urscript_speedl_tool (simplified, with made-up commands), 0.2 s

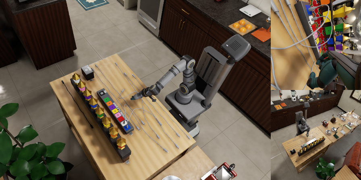R 77 1350 945, -17 82 54, -92 6 -38, 17, tips 14 19 90, 14 60 91, 6 36 62. Base. Camera 1444, 4 80 60, 100 -5 0

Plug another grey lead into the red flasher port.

speedl(in_tool([-0.032, 0.016, 0.015, 0.11, -0.01, 0.17]), a=5)
rq_move(202)
set_thumb([0.000, 0.000, 0.000])
set_index([0.000, 0.000, 0.000])
set_middle([0.000, 0.000, 0.000])
set_base([0.000, 0.000, 0.00])
